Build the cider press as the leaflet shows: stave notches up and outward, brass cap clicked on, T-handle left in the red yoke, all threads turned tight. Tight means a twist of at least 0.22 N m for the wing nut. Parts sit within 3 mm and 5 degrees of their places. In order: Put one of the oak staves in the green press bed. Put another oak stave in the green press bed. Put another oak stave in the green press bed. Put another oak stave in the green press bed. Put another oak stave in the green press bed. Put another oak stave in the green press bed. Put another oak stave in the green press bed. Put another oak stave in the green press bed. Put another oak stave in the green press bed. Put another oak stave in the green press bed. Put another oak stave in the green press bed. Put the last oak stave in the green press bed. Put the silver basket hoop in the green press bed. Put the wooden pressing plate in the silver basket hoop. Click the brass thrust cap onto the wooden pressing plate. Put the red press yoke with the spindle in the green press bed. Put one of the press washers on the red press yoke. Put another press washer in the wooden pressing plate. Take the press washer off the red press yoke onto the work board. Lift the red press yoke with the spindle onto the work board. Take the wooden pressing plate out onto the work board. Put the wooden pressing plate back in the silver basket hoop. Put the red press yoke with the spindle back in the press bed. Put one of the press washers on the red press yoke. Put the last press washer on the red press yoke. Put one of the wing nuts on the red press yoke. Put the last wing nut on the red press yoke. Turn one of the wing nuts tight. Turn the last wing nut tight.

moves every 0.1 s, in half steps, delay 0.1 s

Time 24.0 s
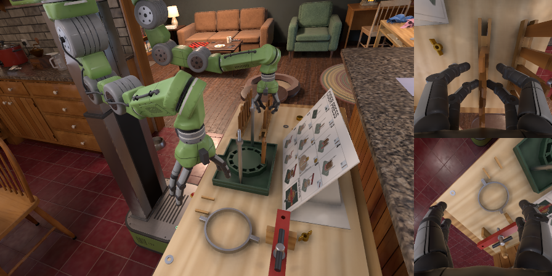C536 R482610354500600500584500554126t518426647i518574647m482574647r482426647e429566407 L555637492500600500406500535046t518531647i518469647m482487647r482512647e481577515

L524422476500494500500
L529424449500488500500
L521436426499484502500
L501444398499480502500
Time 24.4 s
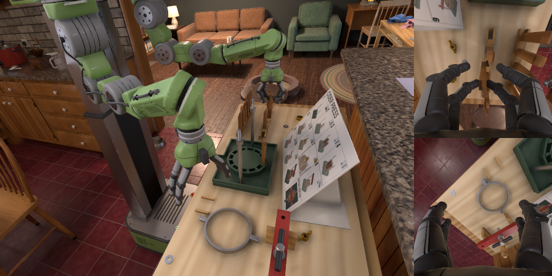C536 R482610354500600500584500554126t518426647i518574647m482574647r482426647e429566407 L559622487501600500405501531046t518531647i518469647m482487647r482512647e486567512

L479450379500476500500e511454439
L461454371500472500500e499460434
L452456372500472500500e494462434
Re503504499 L446458374500472500500e492466433
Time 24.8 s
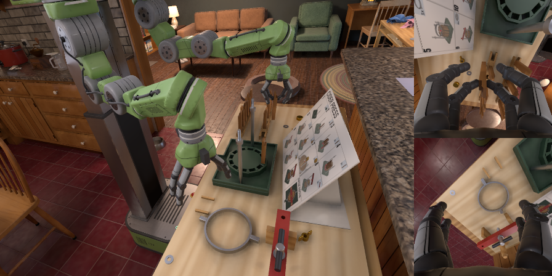C536 R482610354500600500584500554126t518426647i518574647m482574647r482426647e429566407 L557611464500600501401500515046t518531647i518469647m482487647r482512647e489557500

L446462376498474499500e492470433
L445466377497474501500
L447466383497474501500
L454472406500478500500
